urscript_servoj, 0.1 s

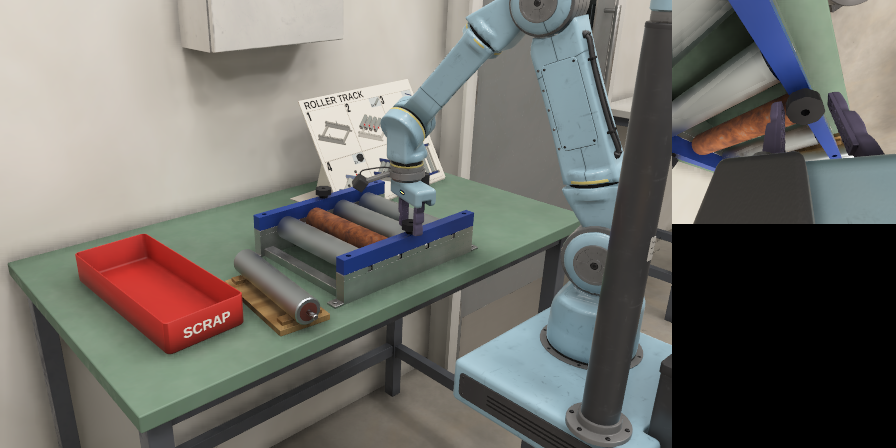R joints -14 14 0 125 -13 47 109, 425 90 109, 0 -1 -100, -96 29 0, 44. Torso joints 479. Base. Camera -399 951 589, 71 -59 -38, -64 -77 -1
servoj([-0.2437, 0.2512, 0.0004, 2.1872, -0.2265, 0.8231, 1.8997])
rq_move(99)
set_torso([0.479])
set_base([0.000, 0.000, 0.0000])

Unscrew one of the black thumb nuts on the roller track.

servoj([-0.3175, 0.2343, -0.1044, 2.2154, -0.1848, 0.8012, 2.3219])
